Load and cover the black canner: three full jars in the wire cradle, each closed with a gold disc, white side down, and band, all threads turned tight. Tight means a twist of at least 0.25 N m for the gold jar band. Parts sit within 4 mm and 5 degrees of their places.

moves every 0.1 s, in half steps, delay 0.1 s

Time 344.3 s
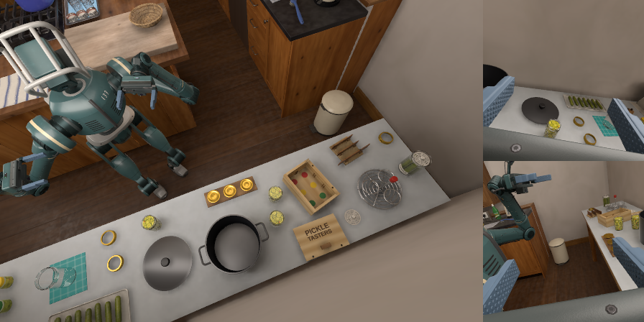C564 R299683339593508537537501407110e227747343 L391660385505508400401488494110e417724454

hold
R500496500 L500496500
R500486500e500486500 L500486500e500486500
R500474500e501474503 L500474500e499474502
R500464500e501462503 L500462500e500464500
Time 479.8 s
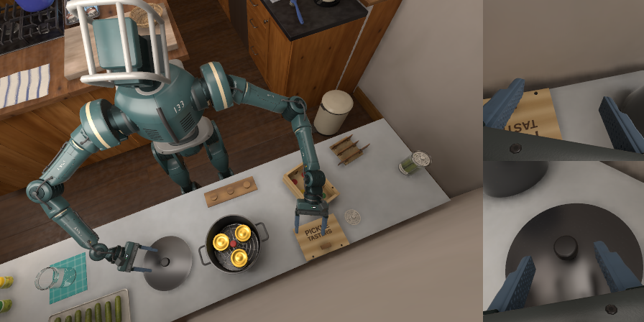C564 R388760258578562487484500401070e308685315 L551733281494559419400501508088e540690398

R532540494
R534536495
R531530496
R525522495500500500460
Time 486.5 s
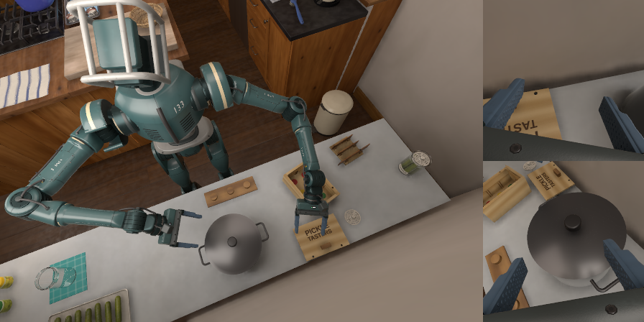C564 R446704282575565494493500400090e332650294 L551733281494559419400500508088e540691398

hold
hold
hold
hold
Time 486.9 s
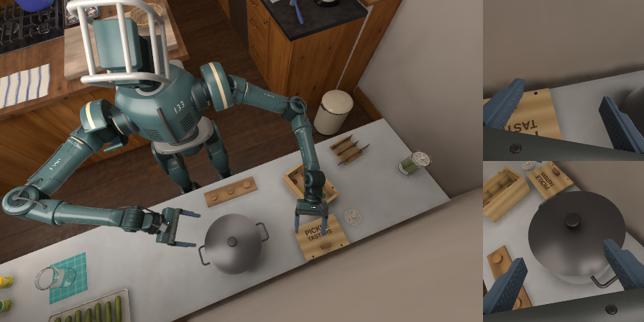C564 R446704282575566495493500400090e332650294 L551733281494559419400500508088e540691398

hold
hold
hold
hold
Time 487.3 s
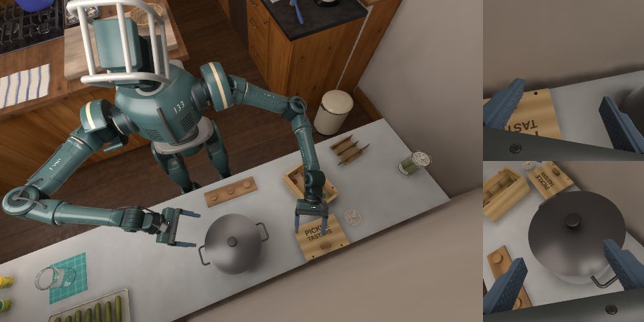C564 R446704282575566495493500400090e332650294 L551733281494559419400500508088e540691398

hold
hold
hold
hold
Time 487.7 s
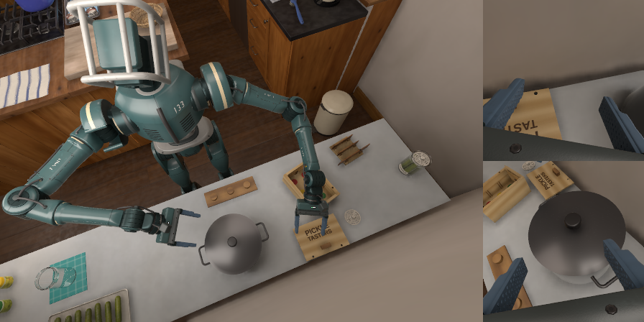C564 R446704282575566495493500400090e332650294 L551733281494559419400500508088e540691398

done
